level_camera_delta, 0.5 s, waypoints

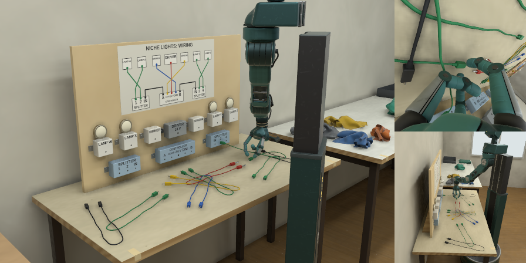R 271 713 2036, -36 82 -45, -52 -58 -63, 34, tips 0 29 107, 20 12 152, -21 12 153. Base. Camera 735, 0 28 96, 100 1 0

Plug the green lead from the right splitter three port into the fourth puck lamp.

R500513501500501500499t500500500i500500500m500500500 B500500500
